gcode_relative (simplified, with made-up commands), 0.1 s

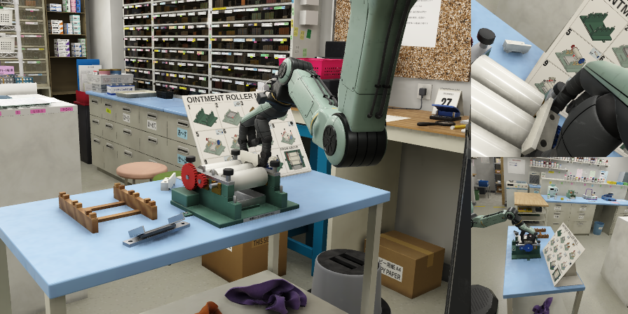R 443 -364 121, 0 2 -100, 87 -49 -1, 34, tips 20 20 148, 20 92 150, 8 54 76, -13 51 67. Base. Camera -34 867 420, 39 -89 -22, -92 -40 2

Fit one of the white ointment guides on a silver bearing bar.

G91 G1 X0.0 Y0.1 Z-0.6 A0.0 B0.0 C0.0 S19.4
M100 (thumb) -1.2 -11.3 2.5
M100 (index) -1.4 11.6 2.6
